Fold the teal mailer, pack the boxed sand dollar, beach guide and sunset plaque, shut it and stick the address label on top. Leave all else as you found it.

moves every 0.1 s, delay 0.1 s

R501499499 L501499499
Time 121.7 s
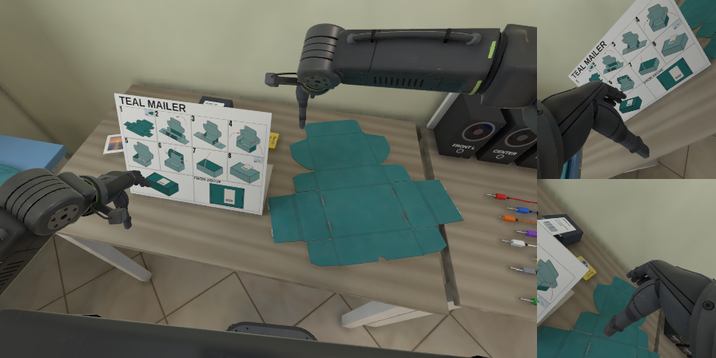C555 R518596365500600500508500600081t513490603i518589604m503590605r489590602l476588586e581538304 L429618315500600500492500400081t513510603i518411604m503410605r489410602l476412586e386595232 E505555

B500496499
B501484498
B502469496
B503456495
B504447493
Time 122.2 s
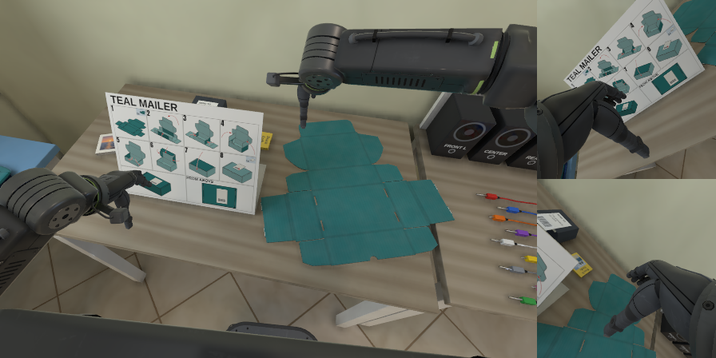C555 R519596365501600500508500600081t513490603i518589604m503590605r489590602l476588586e582538304 L430619316501600500492500400081t513510603i518411604m503410605r489410602l476412586e386595232 E505555

B504443493
B504444493
B504451494
B503462495
B502476496
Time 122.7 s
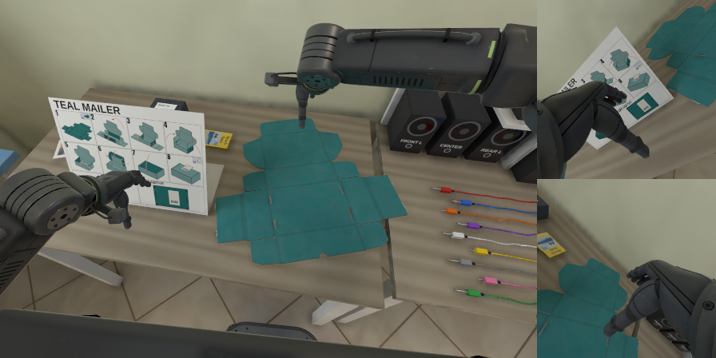C555 R517596365500600500508500600081t513490603i518589604m503590605r489590602l476588586e577538304 L428618315500600500492500400081t513510603i518411604m503410605r489410602l476412586e382595232 E505555

hold
hold
B500500500
L499500499
L507500501500500499500
